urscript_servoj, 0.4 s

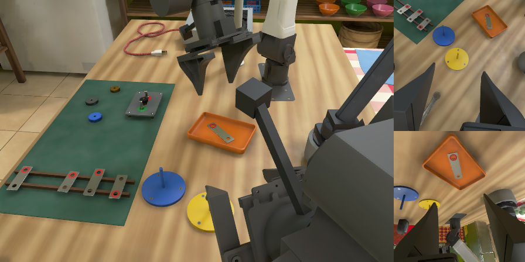R joints 42 -4 109 71 63 -83, 229 -95 115, -27 37 -89, -81 -59 0, 75. L joints -31 -40 142 85 43 77, 204 207 160, 31 -67 -67, -92 -38 -5, 75. Camera 242 462 451, 4 -77 -64, -100 -2 -3
servoj([0.7324, -0.0665, 1.9079, 1.2450, 1.0935, -1.4519]) # right
rq_move(0) # right
servoj([-0.5452, -0.6937, 2.4724, 1.4790, 0.7460, 1.3492]) # left
rq_move(0) # left

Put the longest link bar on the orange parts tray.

halt
